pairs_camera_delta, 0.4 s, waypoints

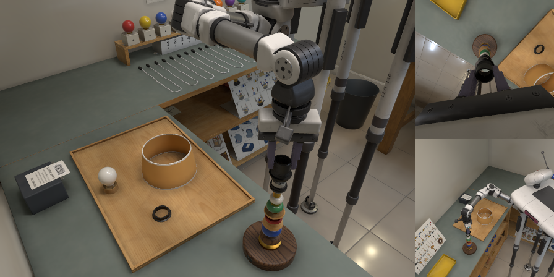R 156 50 680, 2 79 61, -100 -3 8, 36. Base. Camera 762, -3 -79 -61

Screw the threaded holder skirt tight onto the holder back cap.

position x=-1 y=+8 z=+5 rotation rx=+0.0 ry=-1.4 rz=-1.1 grip=-10 | base forward=+0 left=+0 turn_left=+0.0
